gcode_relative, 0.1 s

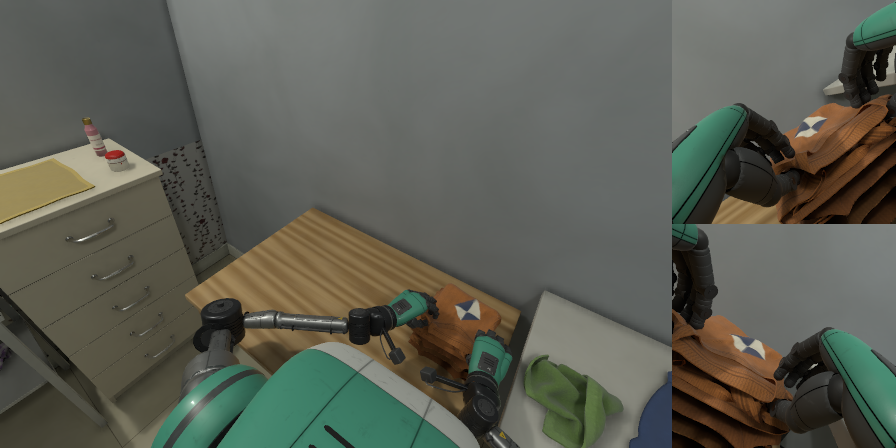R 601 -66 101, 64 11 -76, 76 7 65, 18, tips 15 31 124, 21 64 125, 4 63 125, -12 64 122, -27 66 110. L 602 62 101, 57 -34 -75, -72 24 -66, 13, tips 15 -33 124, 21 -61 125, 4 -61 126, -13 -62 121, -27 -63 109. Base. Camera 48 -37 812, 62 47 -63, 62 -79 3

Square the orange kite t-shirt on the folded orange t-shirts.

T1 G91 G1 X-0.6 Y0.5 Z1.4 A0.0 B0.0 C0.0 S24.0
T1 M100 (thumb) 0.1 -1.9 -0.3
T1 M100 (index) -0.1 1.2 0.0
T1 M100 (middle) 0.0 1.7 0.0
T1 M100 (ring) 0.0 1.0 0.0
T1 M100 (little) 0.0 1.7 0.0
T2 G91 G1 X0.0 Y0.0 Z0.0 A0.0 B0.0 C0.0 S19.6
T2 M100 (thumb) 0.2 1.7 0.1
T2 M100 (index) 0.0 -2.1 -0.1
T2 M100 (middle) 0.0 -2.7 0.1
T2 M100 (ring) 0.0 -1.0 0.0
T2 M100 (little) 0.1 -1.8 0.0
